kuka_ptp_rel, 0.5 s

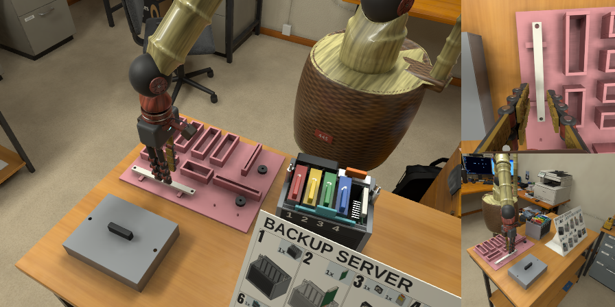R joints 19 33 30 75 0 42 57, 649 -209 78, 0 0 -100, -97 -24 0, 28. Torso joints 251. Camera 991 269 737, -54 -43 -72, -64 77 2

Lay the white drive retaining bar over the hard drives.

PTP_REL {A1 0.22, A2 2.51, A3 1.02, A4 -0.94, A5 0.02, A6 -2.57, A7 -0.24}
